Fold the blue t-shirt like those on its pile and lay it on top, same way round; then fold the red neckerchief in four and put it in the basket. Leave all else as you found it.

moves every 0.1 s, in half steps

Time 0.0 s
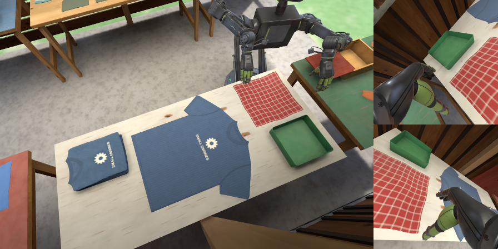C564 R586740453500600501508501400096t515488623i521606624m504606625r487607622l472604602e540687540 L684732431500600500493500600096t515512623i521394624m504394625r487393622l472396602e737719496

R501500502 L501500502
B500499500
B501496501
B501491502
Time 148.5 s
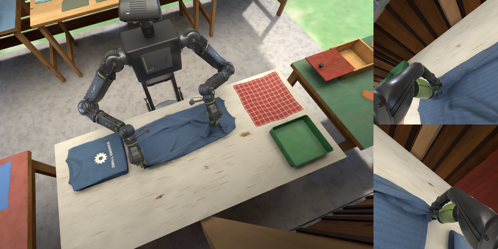C564 R427768318509597476535475410000t514541624i524549625m506551626r490543556l478542551e347727389 L528757378503600493451507587000t513459625i524451625m506450625r490457556l478458551e555737462

R490506516496500498500 L484524540500486500500
R491510518 L484528540500486500500e491512521
R491510518497500500500 L483532538503484500500e493512519
R491510518 L484534537503486500500e487516522
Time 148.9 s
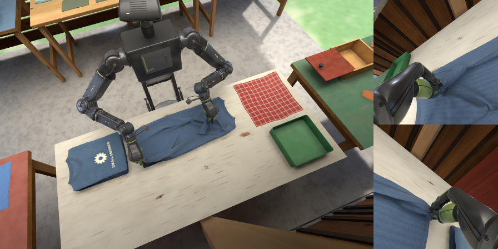C564 R425770321510596474535472410000t514541624i524549625m506551626r490543556l478542551e344727392 L524763386504600495442507581000t513459625i524451625m506450625r490457556l478458551e553740467

R490512516497500500500 L484534537500486500500e482518525
R492512515496500498500 L484534537500486500500
R493512514496500498500 L486532533500488500500
R495514512e491496508 L486532530500492500500
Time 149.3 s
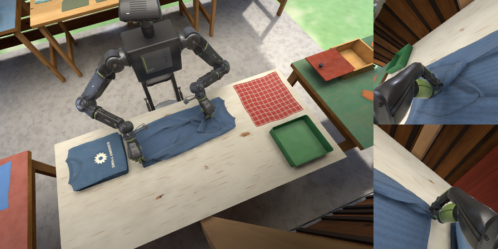C564 R423772324511595472534470411000t514541624i524549625m506551626r490543556l478542551e342727396 L521770393504600495435507575000t513459625i524451625m506450625r490457556l478458551e549744473

R495512510497500500500 L490526522502494499500
R497508505 L494520515502496499500
L496512508500498500500
L500504503
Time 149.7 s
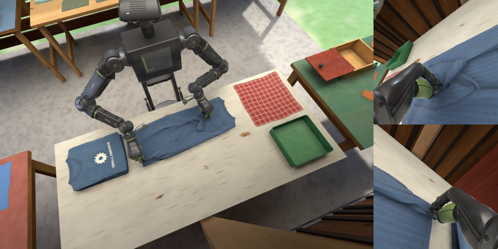C564 R422774325511595471534469411000t514541624i524549625m506551626r490543556l478542551e341727397 L520773396505600495433507574000t513459625i524451625m506450625r490457556l478458551e548745476

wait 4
R500502500
L502502499
hold
hold
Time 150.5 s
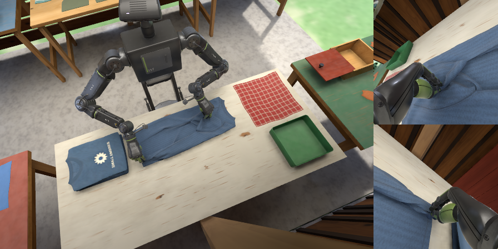C564 R422774325511595471534469411000t514541624i524549625m506551626r490543556l478542551e341727397 L520773396505600495433507574000t513459625i524451625m506450625r490457556l478458551e548745476

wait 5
R498504504 L500502506501500502500
L500504513503500503500
R495504504503500500500 L502506514503500503500
R495506504 L502506514503502503500
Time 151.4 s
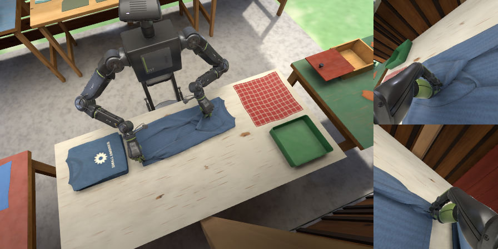C564 R422774326511595472534470411000t514541624i524549625m506551626r490543556l478542551e341727397 L520773398503600496433505574000t513459625i524451625m506450625r490457556l478458551e548744477

R497506505503500500500 L502506514503502503500
R497506505 L503506516504502502500
R498506504501500502500 L502504514505502503500
R497504503501500502500 L502504512
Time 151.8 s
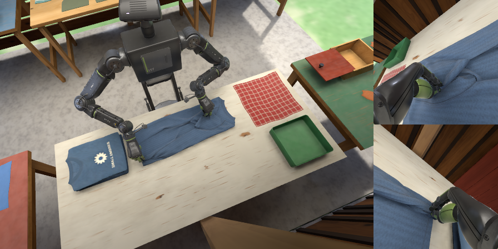C564 R421775326510596473534471411000t514541624i524549625m506551626r490543556l478542551e340727397 L520774401501600499434501575000t513459625i524451625m506450625r490457556l478458551e550743480

L501504507501500502500
hold
R501502502
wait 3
Rt506534481i495486493m498483489r499500501l500500501 Lt506465481i494517492m498515491l500500501
Rt503516492i498499498m500496495r499499502l500500503 Lt504483492i498503497m500502496r500502503
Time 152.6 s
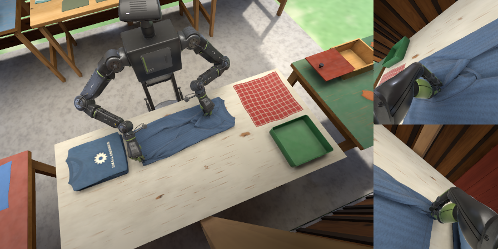C564 R421776327510596474534472410000t514541624i524549625m506551626r490543556l478542551e340726397 L520775402500600500434500575000t513459625i524451625m506450625r490457556l478458551e550743480

Rt502493499i500513501m500511499r500498505l501498507 Lt502507499i500488501m500488500r500503506l501502504
Rt501484500i501517501m500516500r500498508l501498504 Lt502515500i501483500m500483500r500502509l501502507
Rt501481501i499517500m499517501l500499503 Lt501519501i500482500m499483501l501502506
Rt500487501i499510500m500510501r500500504l500500502 Lt500513501i499489500m500490501r500500504
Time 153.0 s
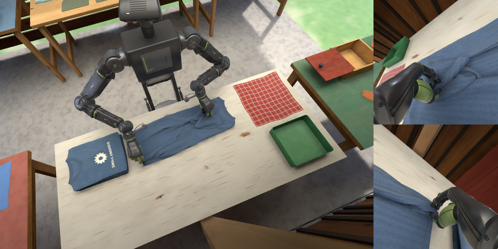C564 R421776327510596474534472410021t515529624i524565626m506566625r490540564l478540556e340726397 L520775402500600500434500575021t515471624i525436626m506434625r490460564l479461557e550743480

Rt500496500i499503500m500503500r500500502 Lt500504500i499496500m500497500l500500502
Rm500499500 Lm500501500r500500501
Rr500500501l500500501 Li500501500
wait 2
Ri500499500l501499501
Rt500505499i500497499m500497499r500500499l501499500
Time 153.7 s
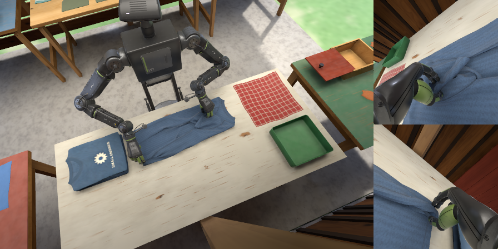C564 R421776327510596474534472410028t515525624i523567625m506568625r490540566l478539559e340726397 L520775402500600500434500575028t515475624i524432626m506432625r490460566l478461559e550743480

Rt501510498i500495498m500495498r500500497l501500498
R498502504503500500500t501511497i500494498m500494498 L500500506500502500500
R495502512t500507498i500496499m500497499r500500497l501500497 L497500515501504502500
R492500522504500502500t500501500i500499500r500500497l501500498 L498502525503506503500
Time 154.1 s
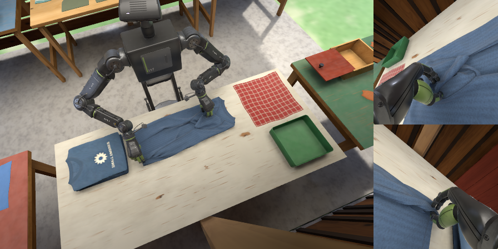C564 R420776328510596475534473410011t516536621i523562624m506563623r490540563l479539556e339726397 L520775404499600501436499577028t515475624i524432626m506432625r490460566l478461559e551742482

R490500529507500502500t499496502i500501501m500501501l500500498 L496500532504510505500
R490498529508502504500t499495502r500500497l500500498 L500496528508512506500
R492494525511502504500r500501498l500501499 L507488518511512507500
R494484515514500504500m500500501r500501499 L514474507512512508500
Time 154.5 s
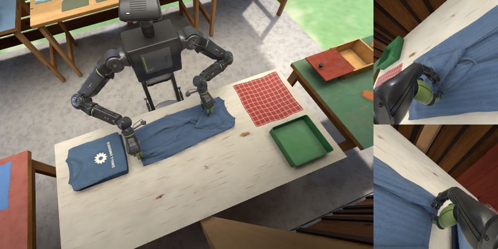C564 R418775334507598482534481408017t515531623i523563625m506564624r490541560l479540554e337723398 L521772409495600507443491582028t515475624i524432626m506432625r490460566l478461559e555737486

R498470507515500506500t500498501r500501501l500500501 L515460503513514510500e534464484
R500458503516500507500t500495501i500505501m500504501r500500504l500499504 L514454501512514508500
R500452500515500506500 L516456500510510505500
R500450500514500504500r499501503l500500503 L518458493505510503500
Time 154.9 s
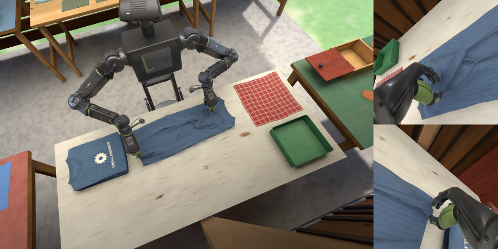C564 R418765335503600493535493406025t515527624i523567625m506567625r490541563l479539557e337718393 L524763409491598516451482585028t515475624i524432626m506432625r490460566l478461559e561730482

R504452499512498505500r500500502l500500502 L520458486504510502500
R507456496511500504500r500500502 L525458477504508502500
R510458494511500504500 L528460468503508503500
R509456492511500504500r500499501l501500501 L529460463503508503500
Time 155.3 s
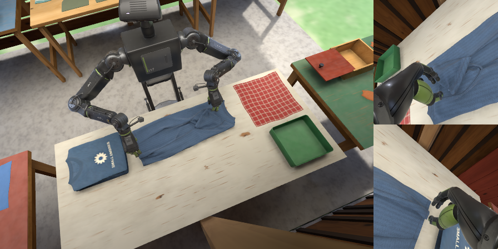C564 R419755334500600502535502406027t515526624i523568625m506568626r490541566l478539559e340716388 L529753404491598519458479588028t515475624i524432626m506432625r490460566l478461559e565726477

R512454492511500504500 L530458459503508500500
R514454491511500504500 L530458459503508500500
R515454490510500505500 L529458457501508502500
R515456493508500504500 L526460460503508503500e509476458
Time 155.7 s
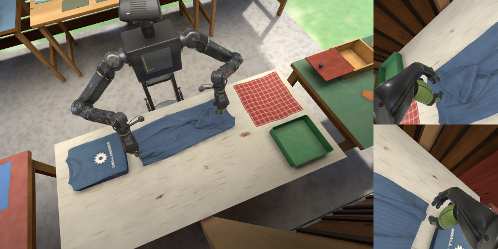C564 R422745333496599510535510407027t515526624i523568625m506568626r490540566l479539560e346716381 L536744394491597521464477590028t515475624i524432626m506432625r490460566l478461559e566723468

R515456493510500502500 L523460462503506500500e515464461
R514456491510500502500 L522458463e516460463
R512458490508500504500 L521460466500502500500e514460467
R514458491508500504500 L521460466501500502500e507468465
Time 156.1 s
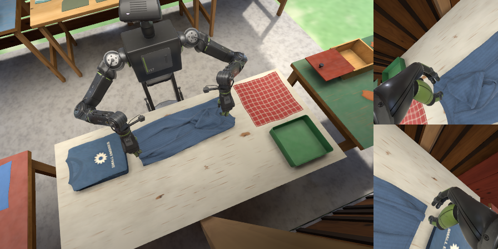C564 R425735331494598517535518408027t515526624i523568625m506568626r490540566l479539560e353713374 L541734386491597523466475591028t515475624i524432626m506432625r490460566l478461559e569715459

R516456491507500502500 L520458465e506466466
R517458489505500503500 L520460465e504466468
R517458489507500502500e531472471 L520460465500500500500e503468466
R515462490507500502500e522464473 L517464467e503466469
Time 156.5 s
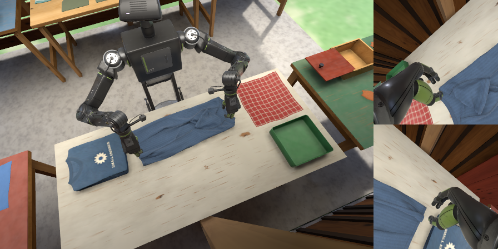C564 R429725328492597522534523409027t515526624i523568625m506568626r490540566l479539560e361709368 L545725378491597524466474590028t515475624i524432626m506432625r490460566l478461559e570708452

R511468491504500502500e517466480 L514468473e502468475
R509476492503500500500e512476487 L509476479
R507482496503500500500e514480488 L506482485500500500500
R504490499e509486492 L504492492
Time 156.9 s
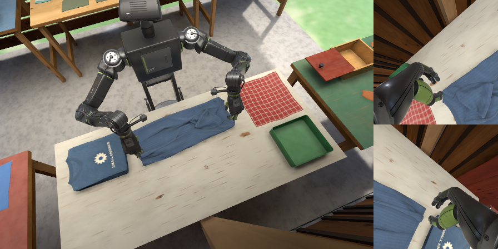C564 R431720326491597524534526410027t515526624i523568625m506568626r490540566l479539560e364703364 L547720373491597524466474590028t515475624i524432626m506432625r490460566l478461559e570703447

Re503494497 L502496499
R498500501500500500500
hold
hold
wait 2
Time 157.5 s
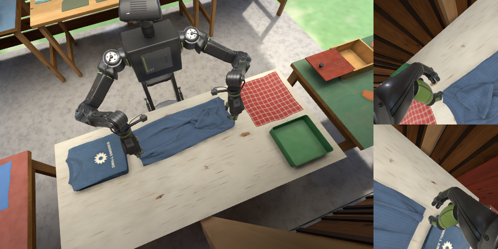C564 R431720326491596525534526410027t515526624i523568625m506568626r490540566l479539560e364702364 L547720373491597524466474590028t515475624i524432626m506432625r490460566l478461559e570703446

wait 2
B500498500
B498493500
B497484500
B495475500
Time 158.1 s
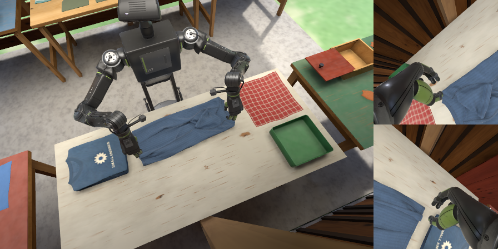C564 R429720326491596525534526410027t515526624i523568625m506568626r490540566l479539560e361702363 L545720373490597524466474590028t515475624i524432626m506432625r490460566l478461559e566703446

L490498501 B494468500
B492461500
B491454500
B490449500
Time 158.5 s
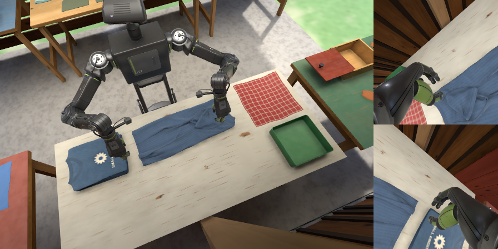C564 R411720323491596525534526410027t515526624i523568625m506568626r490540566l479539560e344702361 L527720370491597524466474590028t515475624i524432626m506432625r490460566l478461559e550703443

B489444500
B488441500
B488439500
B487436500
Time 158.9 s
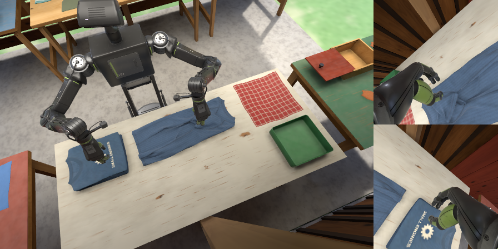C564 R385720319491597525534526410027t515526624i523568625m506568626r490540566l479539560e319702356 L501720366491597524466474590028t515475624i524432626m506432625r490460566l478461559e524703438

B487435500
B487437500
B488438500
B488441500
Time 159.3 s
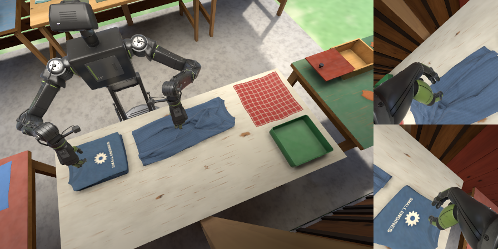C564 R357720314491597525534526410027t515526624i523568625m506568626r490540566l479539560e290702352 L473720361491597524466474590028t515475624i524432626m506432625r490460566l478461559e496703434

B489444500
B490449500
B491455500
B492461500
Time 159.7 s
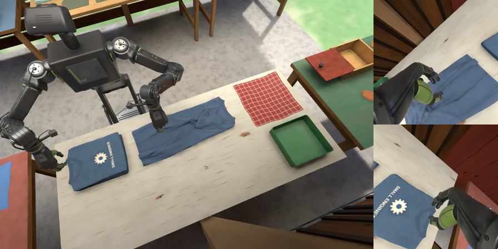C564 R334720310491596525534526410027t515526624i523568625m506568626r490540566l479539560e267702348 L450720357491597524466474590028t515475624i524432626m506432625r490460566l478461559e473703430

B494468500
B496476500
B497484500
B498493501
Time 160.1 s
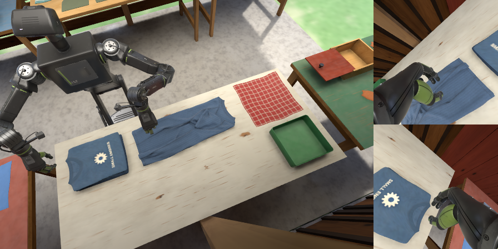C564 R322720308491596525534526410027t515526624i523568625m506568626r490540566l479539560e256702346 L438720355491597524466474590028t515475624i524432626m506432625r490460566l478461559e462703428

hold
hold
R503500503
hold
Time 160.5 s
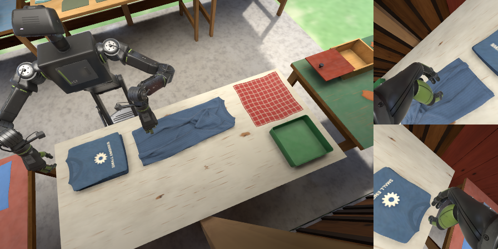C564 R323720308491596525534526410027t515526624i523568625m506568626r490540566l479539560e256702346 L439720356491597524466474590028t515475624i524432626m506432625r490460566l478461559e461703428

hold
hold
hold
R514500501500498500500t500499500i500501500m500501500 L495506507500502500500t500501500i500499500m500499500
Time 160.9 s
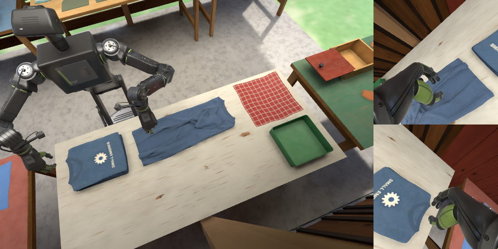C564 R323720308491596525534526410027t515526624i523568625m506568626r490540566l479539560e256702346 L439720355491597524466474590028t515475624i524432626m506432625r490460566l478461559e461703428

R530502501499496498500 L489510509497504500500
R550504500496494498500 L486516514496506498500
R562504500496492498500t500499500 L481520518496508498500
R578508499496490498500 L476528521494510500500
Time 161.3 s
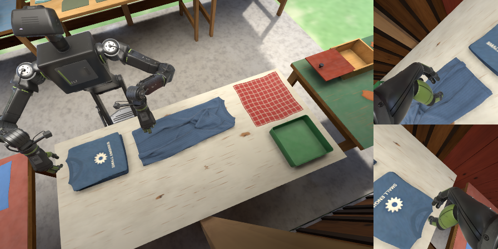C564 R333721308491597523539524411029t515525624i523569625m506569626r490540566l479539560e264703343 L436723358493597523470476592029t515475624i524431626m506431625r490460566l478461559e462705432

R591512499495490497500 L472532523494510500500
R595514501493488495500 L471534525494512500500
R593516502493488495500 L470534523493512501500
R589522503495488497500 L471536522492512499500
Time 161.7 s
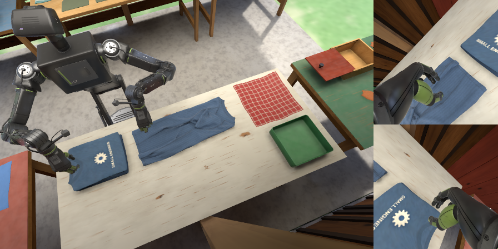C564 R353724307491598518547520414029t515525624i523569625m506569626r490540566l479539560e279704340 L430731362495598518478481596030t515475624i524431626m506431625r490460566l478461559e463708438

R589524506495488497500 L470536520493512498500
R586526509493488495500 L471536519494512500500
R583526508493488495500 L472536516494512500500
R581528510493488495500 L472538516493512498500
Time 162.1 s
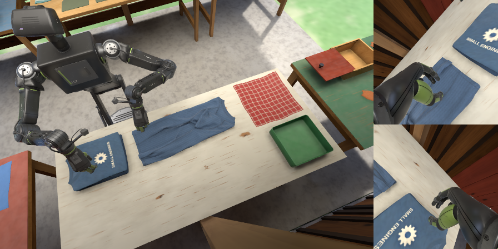C564 R373729308492599513555515418029t515525624i523569625m506569626r490540566l479539560e294705340 L424739366497599514487486598030t515475624i524431626m506431625r490460566l478461559e463712444

R580530514492488496500e553502507 L473538515493512498500
R578532518492488496500 L473538512494512500500
R575532518493488495500 L474538509494512500500
R575536521496488495500 L472540508493510498500
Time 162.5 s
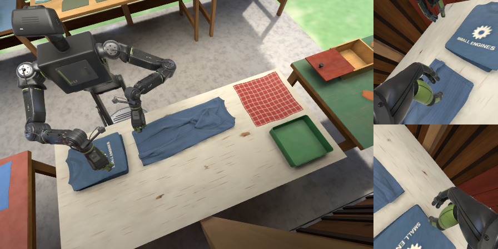C564 R391736311494599508563510423029t515525624i523569625m506569626r490540566l479539560e306706343 L418747368499600509495491599030t515475624i524431626m506431625r490460566l478461559e462715448

R573538522496490495500 L474540506493510498500
R576542525493490495500 L475538505494508500500
R576548525493490495500 L475540505496506501500
R574556526495490494500e552496521 L474542503496506501500
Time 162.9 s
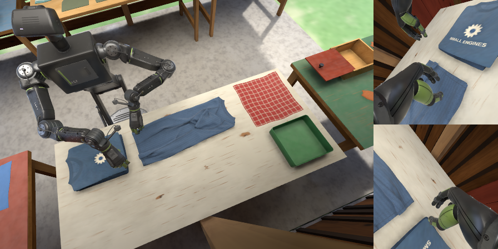C564 R408745316496600504569506428029t515525624i523569625m506569626r490540566l479539560e319709348 L413755369500600505501495600030t515475624i524431626m506431625r490460566l478461559e460719451

R569560526495490494500e545482517 L476542502496506501500
R556564520495490494500e540486516 L476542502494504500500
R547566518495492494500e537494519 L474542501494504500500
R532564513e531502521 L477538501497504500500
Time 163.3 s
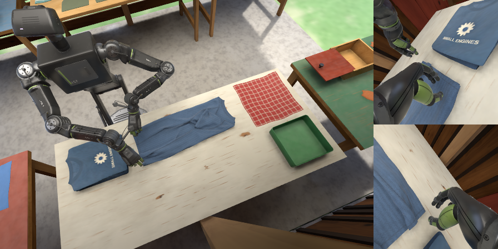C564 R421759321499600500575501433029t515525624i523569625m506569626r490540566l479539560e328706353 L408765369500600502505498600030t515475624i524431626m506431625r490460566l478461559e458724452

R518558509e527512522 L483530499497504500500
R510548505 L486522499
R505534503 L490516501497502500500
R500518503 L494508500
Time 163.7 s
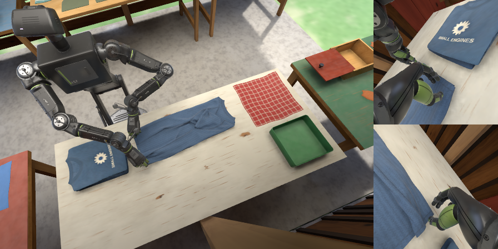C564 R425769322500600500575500433029t515525624i523569625m506569626r490540566l479539560e333709357 L405770368500600500507500600030t515475624i524431626m506431625r490460566l478461559e456727452

hold
hold
R498500501
hold
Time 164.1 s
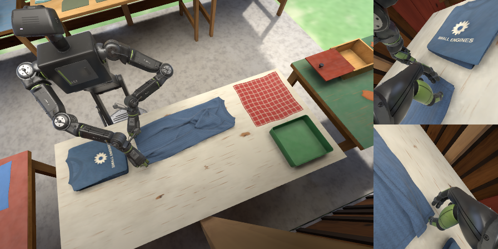C564 R425770322500600500575500433029t515525624i523569625m506569626r490540566l479539560e333710357 L405770368500600500508500600030t515475624i524431626m506431625r490460566l478461559e456727452

R498502501 L498502501
R498512501500498500500 L498512501
R498522501 L500524503502500499500
R498528504 L500528503
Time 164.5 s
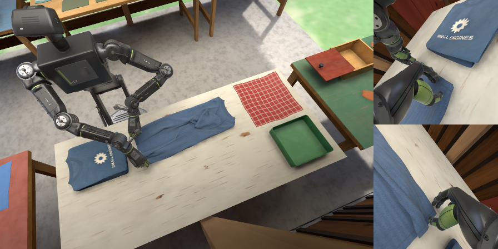C564 R425773322500600500575500434029t515525624i523569625m506569626r490540566l479539560e334711358 L406773368500600500507500600030t515475624i524431626m506431625r490460566l478461559e455728453

R498530504 L500528503
R498530501 L498528501
R498526501 L500526503
R498520504502500499500 L497520503
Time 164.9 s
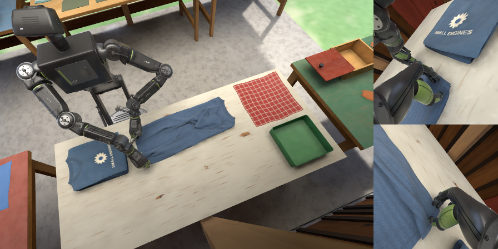C564 R425779322500600500575500434029t514525624i523569625m506569626r490540566l479539560e336713361 L406778368500600500508500600029t515476624i524432625m506431625r490460566l478461559e454729454

R498512501 L498514504
R497512500 L500512503
Rt502499501i501500500 L500510503
R497510500
R497508500t503499501
L500508503t501499501m500500501
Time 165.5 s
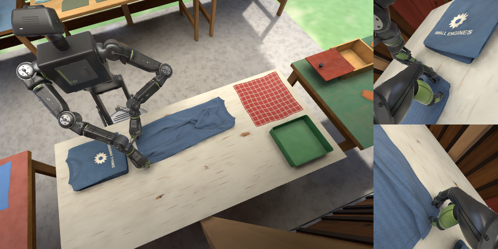C564 R425779322500600501575500434029t514525625i524569625m506569626r490540566l479539560e336713362 L406778368500600499507501600029t515475624i523432625m506431625r490460566l478461559e454729454

Rt503499500
Li501499500
hold
Ri499500500 Lm500499500
hold
Rt503499501 Li500499501
Lt500500499
Rt502504501i500495500m500495500 Lt500493499i500503500m500505500
Rt501505500 Li500505500
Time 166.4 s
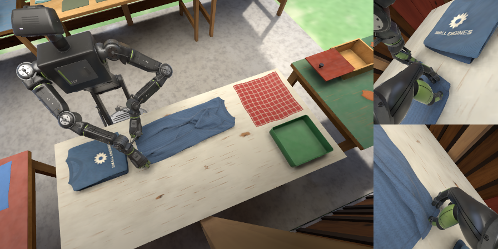C564 R425779322500600501575500434026t514525625i523567626m506566626r490540566l479539560e336713362 L406778368500600499508501600025t515473624i524432625m506433626r490460566l478461559e454729454

R498508501t501506500i500494500m500494500 Lt500495500i500506500m500505500
Rt501507500i500494500m500494500 Lt500496500i500505500m500506500
R497508500t501502500i500494500m500494500 Lt500496500i500506500m500506500
R497508500i500494499m500494499 Lt500495500i500506500m500506500
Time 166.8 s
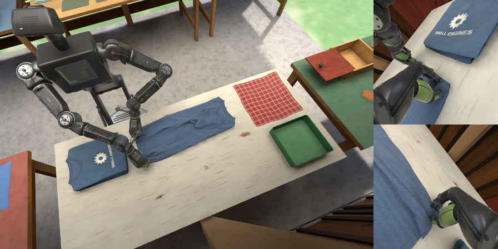C564 R425779322500600501575501434017t514527625i524560626m506560626r490540566l479539560e336713361 L406778368500600499507501600016t515469625i524438626m506439626r490460566l478461559e454729454

Rt501501499i500494499m500494499 Lt500495500i500506500m500506500
Ri500494500m500494500 Lt500494499i500507499m500506499
Rm500495500 Lt500494499i500508499m500507499
Ri500495500m500495500 Lt500494499i499507499m500507499
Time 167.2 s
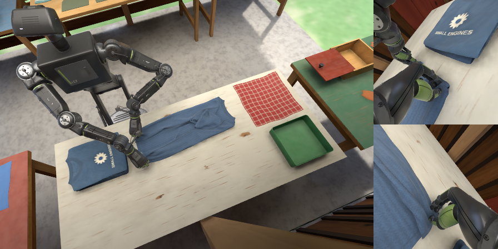C564 R425779322500600501575500434012t514527625i524554626m506554626r490540566l479539560e336713361 L406778368500600499507501600005t514464624i525444626m506445626r490460566l478461559e454729454

Ri500494499m500494499 L498508504i499506500m500506500
Ri500494499m500494500 Lt501495500i499500500m500506500
Rt501503500m500496499 L498510504t501494500m500507499
Rt502517496i498494497m499494496r500500499l500500499 Lt501493500m500502499
